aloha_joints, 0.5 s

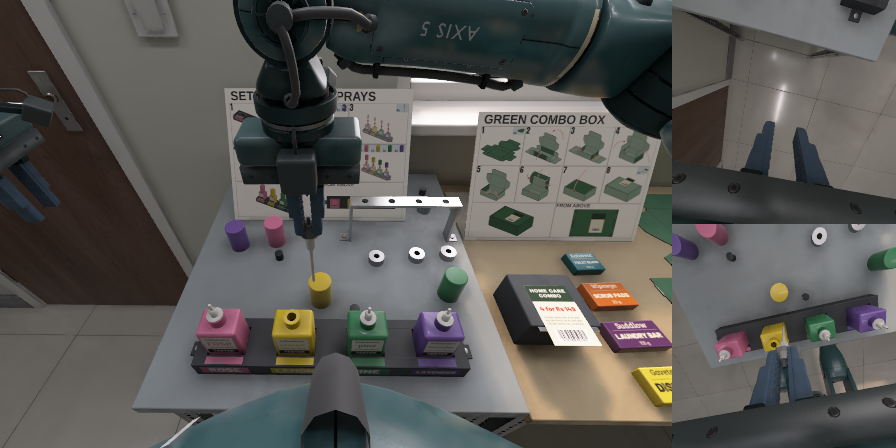R joints 106 10 -85 99 -73 96 91, 360 32 264, -1 -1 -100, 0 -100 1, 10. L joints 115 74 -105 96 -82 98 -69, 432 429 228, 0 -1 -100, -100 0 0, 23. Torso joints 376. Base. Head 0 45. Camera 111 0 507, 71 0 -70, 0 -100 0
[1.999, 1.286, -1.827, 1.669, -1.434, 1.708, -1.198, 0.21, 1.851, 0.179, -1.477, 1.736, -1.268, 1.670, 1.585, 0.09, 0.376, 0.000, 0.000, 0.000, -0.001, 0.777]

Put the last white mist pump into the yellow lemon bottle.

[1.999, 1.287, -1.827, 1.670, -1.434, 1.708, -1.198, 0.21, 1.849, 0.088, -1.481, 1.805, -1.264, 1.618, 1.736, 0.06, 0.376, 0.000, 0.000, 0.000, -0.001, 0.777]
